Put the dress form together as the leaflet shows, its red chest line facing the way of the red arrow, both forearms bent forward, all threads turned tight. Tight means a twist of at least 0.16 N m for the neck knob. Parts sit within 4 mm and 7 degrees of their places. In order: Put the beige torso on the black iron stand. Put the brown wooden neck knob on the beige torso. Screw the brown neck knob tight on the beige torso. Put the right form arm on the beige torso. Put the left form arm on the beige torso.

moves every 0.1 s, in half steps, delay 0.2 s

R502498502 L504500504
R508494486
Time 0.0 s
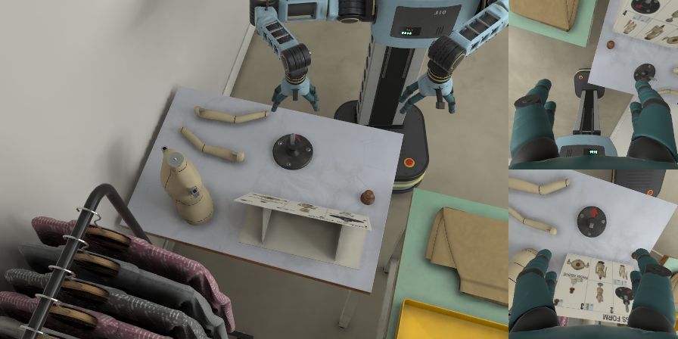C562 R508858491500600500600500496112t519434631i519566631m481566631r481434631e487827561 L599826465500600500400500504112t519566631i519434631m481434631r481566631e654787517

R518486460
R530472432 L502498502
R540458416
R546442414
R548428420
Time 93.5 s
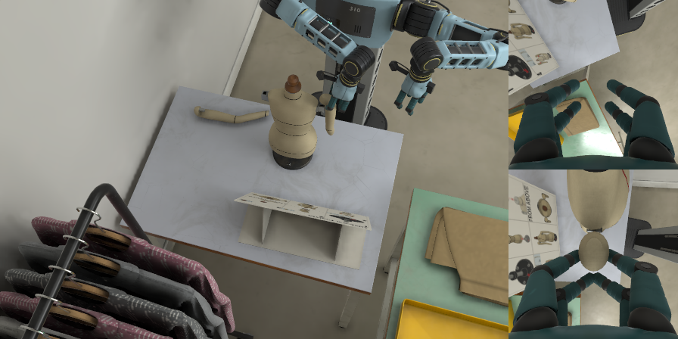C562 R539857489478597505524500597025t518480630i519521630m481506626r481496626e498797542 L592844479500600500565500576036t519526631i519474631m481474631r481526631e658819504

R498512504
R498510504
R498510502
R498512502
R500512504
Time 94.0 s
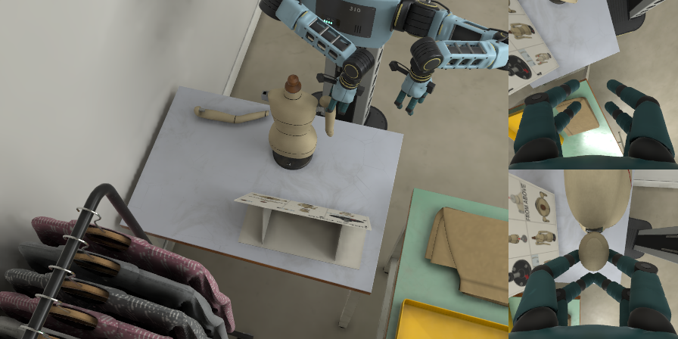C562 R539860489478597505524500597025t518480630i519521630m481506626r481496626e498798542 L592844479500600500565500576036t519526631i519474631m481474631r481526631e658819504

R500512504
R500512504
R498512504
R498512504
R498508502
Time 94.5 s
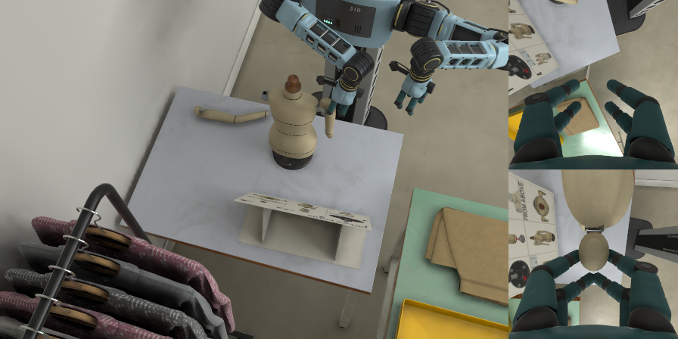C562 R539863489478597505524500597025t518480630i519521630m481506626r481496626e498799541 L592844479500600500565500576036t519526631i519474631m481474631r481526631e658819504

R498498504
hold
hold
hold
hold
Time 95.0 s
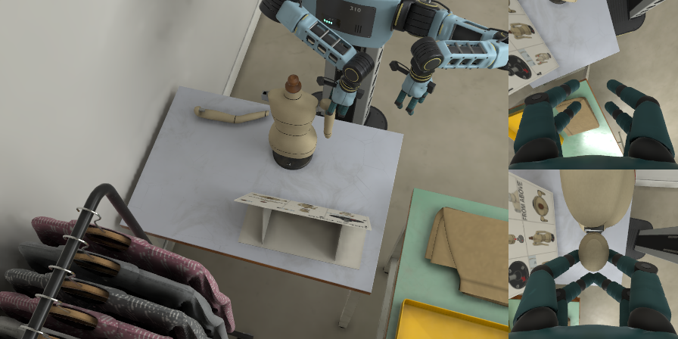C562 R539863489478597505524500597024t518480630i519521630m481506626r481496626e498799541 L593844479500600500565500576036t519526631i519474631m481474631r481526631e657819504

hold
R498500502t500518494i500471486m500484491r500515491
Rt500505499i500491498m500495498r500505498
Rt500499500i500501500m500501500r500499500
Rt500497500i500503500m500503500r500497500
Rt500495500i500505500m500507501r500493501
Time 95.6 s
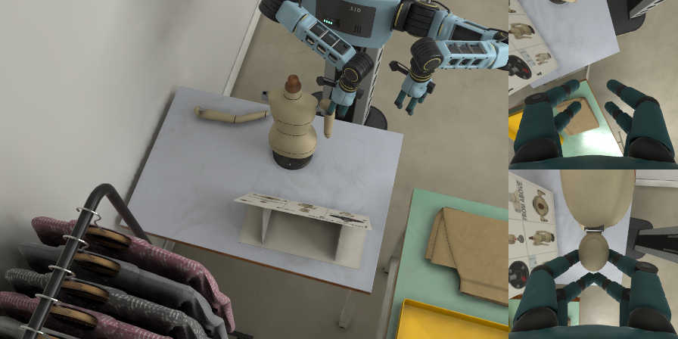C562 R539863489478597505524500597026t518479630i519522631m481506627r481495626e498799541 L593844479500600500565500576036t519526631i519474631m481474631r481526631e657819504

Rt500488500i500511500m500518503r500481503
Rt500490501m500519504r500480504
Rt500495500i500505500m500516503r500482503
Rm500510502r500489502
Rt500501500i500499500m500506501
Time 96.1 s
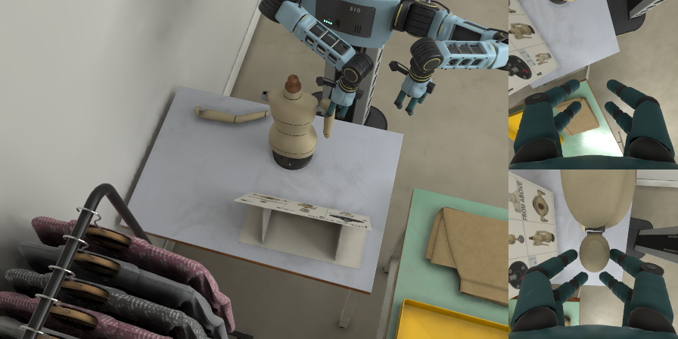C562 R539863489478597505524500597048t518468631i519532631m481523630r481478629e498799541 L592844479500600500565500576036t519526631i519474631m481474631r481526631e658819504

R500492504r500497501
R502464508
R500432518
R490414542500500498500r500499500
R480414568500500496500
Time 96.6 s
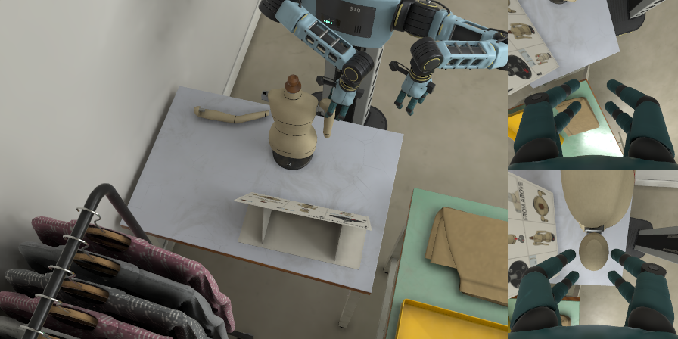C562 R539860490478598505524500597047t518469631i519532631m481530631r481470631e498797542 L592844479500600500565500576036t519526631i519474631m481474631r481526631e658819504

R464432594500500494500
R452454608502500494500
R440478614
R432496612504500496500
R420514602504500496500
